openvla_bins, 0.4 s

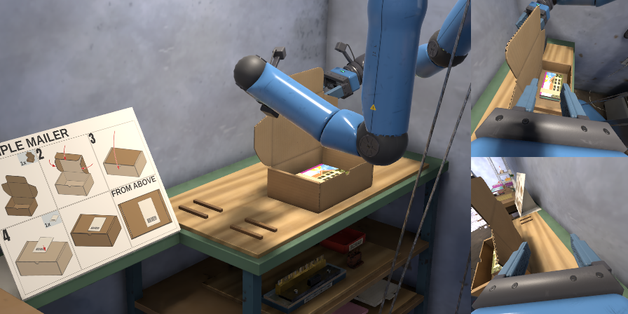R 213 -165 2125, -84 47 -29, -45 -29 84, 80. L 135 -108 1804, 45 30 84, 80 29 -53, 45. Base. Camera 1606, 0 -94 -34

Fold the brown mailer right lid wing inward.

128 128 128 128 128 128 217 84 97 136 160 155 101 123 128 128 128
